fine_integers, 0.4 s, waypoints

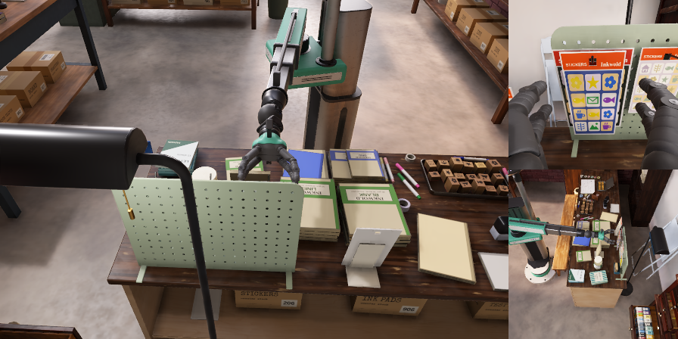R 399 914 248, 26 96 -11, 97 -26 0, 119, tips 18 -68 146, 18 68 147, -18 68 147, -18 -68 147. Camera 580 1567 888, -16 -73 -67, -98 22 0
39936,91409,24784,-14934,-11471,-13373,11940,1842,-6786,14638,1842,6754,14691,-1842,6791,14657,-1842,-6800,14690

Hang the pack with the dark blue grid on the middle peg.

41409,96721,24806,-14949,-11484,-13363,11969,1842,-6715,14642,1842,6788,14681,-1842,6773,14704,-1842,-6835,14680
